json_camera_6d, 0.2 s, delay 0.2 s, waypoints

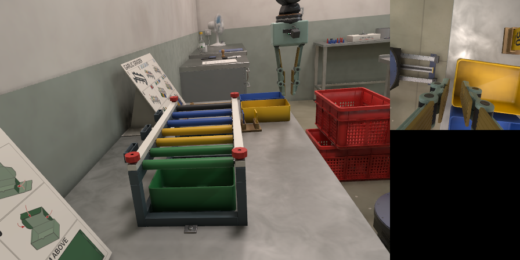R 352 -157 1156, 9 94 32, -99 4 15, 23. Base. Camera 372, -9 -94 -32
{"arm": {"position": [0.352, -0.157, 1.156], "rotation": [-0.124, 0.332, -0.935, -0.989, 0.041, 0.145], "gripper": 0.023}, "base": [0.000, 0.000, 0.000]}

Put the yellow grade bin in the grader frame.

{"arm": {"position": [0.354, -0.132, 1.164], "rotation": [-0.121, 0.332, -0.935, -0.989, 0.039, 0.142], "gripper": 0.023}, "base": [0.000, 0.000, 0.000]}
